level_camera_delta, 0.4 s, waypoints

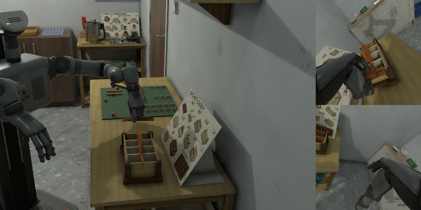R -385 606 996, 0 100 0, 87 0 -49, 96, tips 17 -13 122, 29 106 123, 6 107 125, -18 107 121. L -95 730 1475, 0 100 -1, -37 1 93, 9, tips 17 -28 107, 25 -63 109, 6 -45 63, -13 -42 57. Base. Camera 879, 1 40 92, 100 -2 0

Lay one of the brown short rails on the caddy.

R500499500500500500500 L500516474500500500491t501494498i500506497m500500500r500501501 B500500500
